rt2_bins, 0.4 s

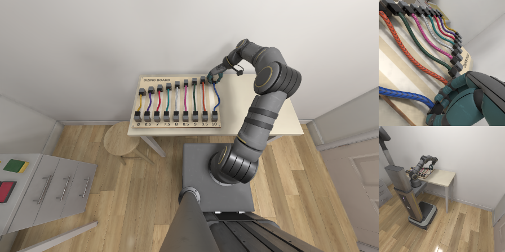R 535 15 850, 0 0 -100, 0 100 0, 21, tips 13 22 104, 18 55 105, 3 55 106. Base. Head 0 66. Camera 0 159 1415, 41 0 -91, 0 -100 0

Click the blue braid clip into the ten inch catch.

0 129 133 129 128 128 128 236 128 128 128 128 128 128 128 128 128 128 128 128 128 128
